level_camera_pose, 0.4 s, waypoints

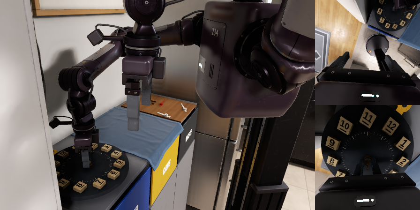R -212 501 646, 0 100 0, -18 0 98, 23. L -25 211 445, 0 100 0, 15 0 99, 110. Base. Camera 553, 2 40 91, 100 -5 0
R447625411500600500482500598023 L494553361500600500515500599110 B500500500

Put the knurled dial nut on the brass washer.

R447625411500600500482500598034
